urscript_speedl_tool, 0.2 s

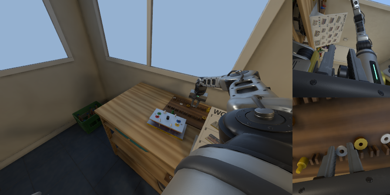R 373 495 576, 3 100 5, -86 0 52, 22. L -251 326 40, 92 0 40, 0 -100 -1, 25. Base. Camera 1326, 0 59 81, 100 0 0

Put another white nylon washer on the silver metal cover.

speedl(in_tool([0.134, 0.045, -0.114, 0.00, 0.00, 0.00]), a=5) # right
rq_move(254) # right
speedl(in_tool([0.000, 0.000, 0.000, 0.00, 0.00, 0.00]), a=5) # left
rq_move(198) # left
set_base([0.000, 0.000, 0.00])
